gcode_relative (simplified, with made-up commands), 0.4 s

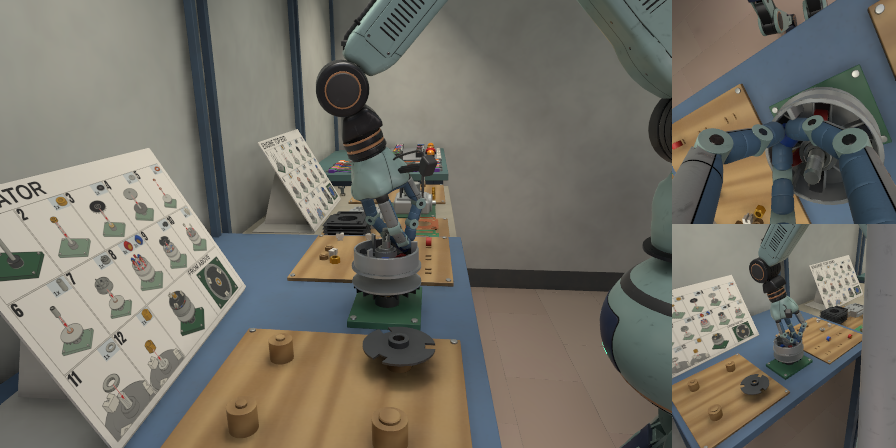R 366 114 110, -26 -27 -93, 60 71 -37, 6, tips 0 -8 144, 10 4 146, -12 5 146. Base. Camera 97 789 342, 48 -83 -27, -87 -49 -4

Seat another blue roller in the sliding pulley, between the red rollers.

G91 G1 X-0.3 Y-0.9 Z-5.9 A0.2 B0.5 C-0.6 S0.0
M100 (middle) 1.0 0.1 -0.8
